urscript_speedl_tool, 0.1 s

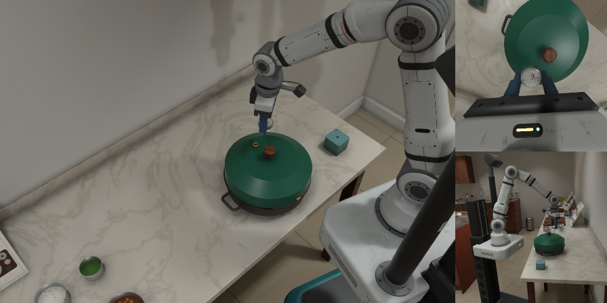R 103 902 905, 0 100 0, -25 0 -97, 42. Base. Camera 1128, 0 75 66, 100 0 0

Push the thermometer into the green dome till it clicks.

speedl(in_tool([-0.053, 0.043, 0.009, 0.00, 0.00, 0.00]), a=5)
rq_move(181)
set_base([0.000, 0.000, 0.00])
